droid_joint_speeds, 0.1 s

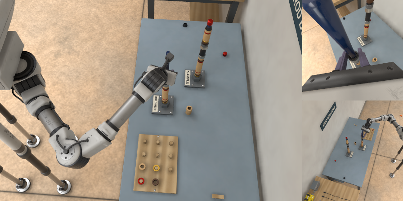R joints 58 89 -74 105 -69 62 -25, 778 96 297, 26 69 -68, 94 -34 1, 32. Torso joints 586. Base. Camera 725 -598 1267, -1 49 -87, 100 2 0

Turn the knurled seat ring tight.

[0.20, 0.50, -0.28, 0.61, -1.03, -0.62, 1.95, 0.74, 0.006, 0.000, 0.000, 0.00]
